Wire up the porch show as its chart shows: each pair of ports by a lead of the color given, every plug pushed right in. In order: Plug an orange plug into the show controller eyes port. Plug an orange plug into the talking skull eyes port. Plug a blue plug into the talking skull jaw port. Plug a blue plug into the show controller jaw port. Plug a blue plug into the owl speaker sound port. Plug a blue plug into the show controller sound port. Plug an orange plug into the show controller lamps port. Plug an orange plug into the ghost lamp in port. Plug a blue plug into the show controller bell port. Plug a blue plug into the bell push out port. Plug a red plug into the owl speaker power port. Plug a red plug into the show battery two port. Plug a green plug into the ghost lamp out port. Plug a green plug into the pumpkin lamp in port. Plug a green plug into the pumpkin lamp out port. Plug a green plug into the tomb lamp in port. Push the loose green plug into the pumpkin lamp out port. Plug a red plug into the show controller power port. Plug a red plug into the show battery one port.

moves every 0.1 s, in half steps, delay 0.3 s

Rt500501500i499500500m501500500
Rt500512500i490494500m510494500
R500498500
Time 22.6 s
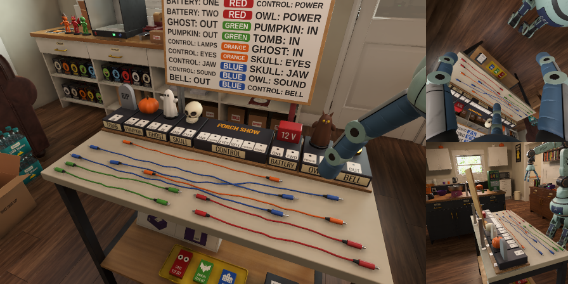C534 R534535274500600500400500509142t500418647i571541647m429541647e483454206

R500496500t500510499i491495499m509495499
Rt500506499i491495499m509495499
Rt500505500i490495500m510495500
Rt500505500i490494500m510494500
Rt500506500i489494500m511494500
Rt500508500i490494500m510494500
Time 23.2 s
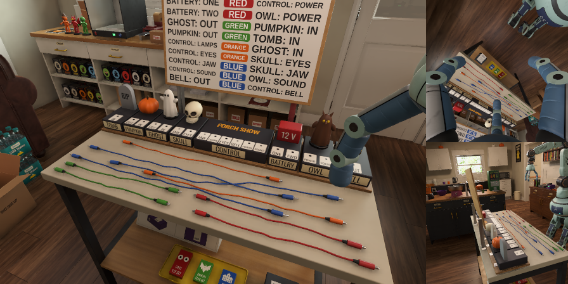C534 R534535274500600500400500509117t500433646i557533647m443533647e483454206

Rt500509500i490494500m510494500
Rt500509500i490494500m510494500 B504503498
Rt500509500i490494500m510494500 B510508494
Rt500508500i490494500m510494500 B517514490
Rt500511500i490494500m510494500 B524519487
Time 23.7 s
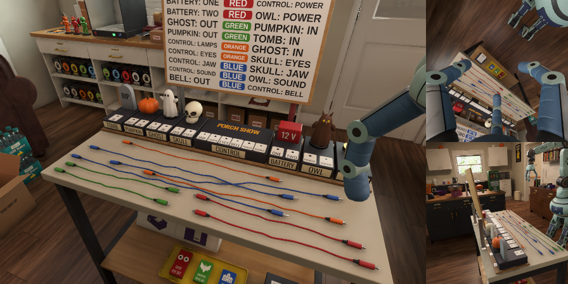C534 R534535274500600500400500509086t500443647i542524647m458524647e483454206

Rt500512500i489494500m511494500 B530523484
Rt500512500i489494500m511494500 B535526481
Rt500512500i490494500m510494500 B539529478
Rt500512500i495497500m505497500 B542532476
Rt500512500i496498500m504498500 B544534475
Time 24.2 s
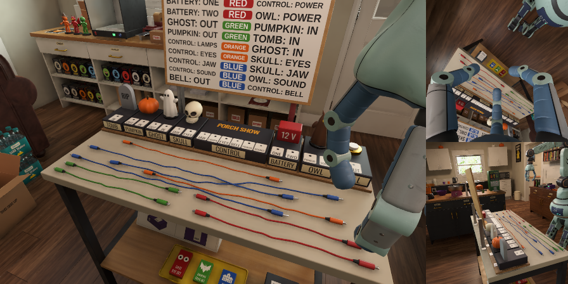C534 R530535283500600500401500513052t500459647i526515647m474515647e477454217

Rt500501500i497498499m503498499 B546535474
Rt500506497i488493495m512493495 B546535474
Rt500505500i500499500m500499500 B545534475
Rt500507498i494496497m506496497 B544533476
Rt500512496i488493493m512493493 B541530477
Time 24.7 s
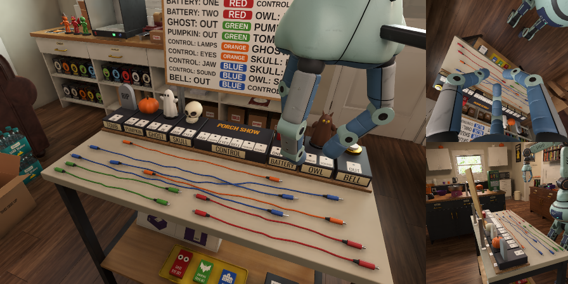C534 R523535304500600500402500522026t500476647i517510647m483510647e463454244

Rt500500501i504503502m496503502 B536527479
B531524482
B526521485
B520516489
B514511493
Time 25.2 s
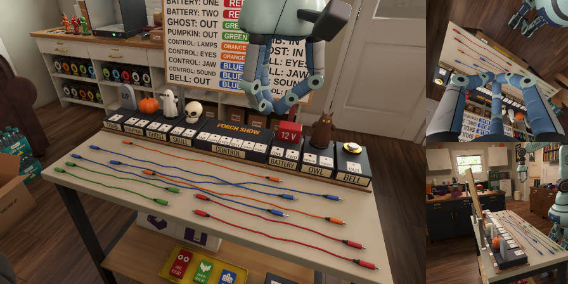C534 R517535326500600500405500531004t500486644i507504642m493504642e452454270

B507505496
hold
hold
hold
hold
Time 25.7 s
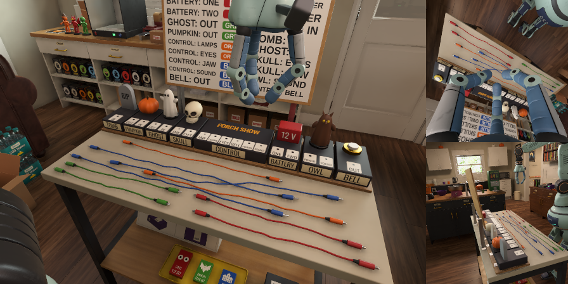C534 R515535335500600500406500534022t500481647i516509647m484509647e448454282

hold
R500506500
R499522497e500520500
R499538497e499540502
R499548497e499550502
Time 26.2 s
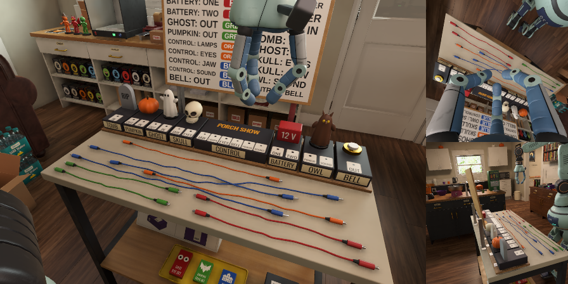C534 R515535334500600500406500534022t500481647i516509647m484509647e448454282

R500546500500500500500e501546503
R501544503e499542502
R501540503e500540500
R500532500e498538499
R500520500e496534498
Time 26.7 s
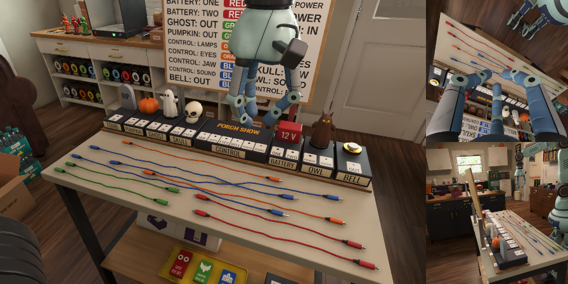C534 R515545334500600500406500534022t500481647i516509647m484509647e449464283

hold
hold
hold
hold
R500502500
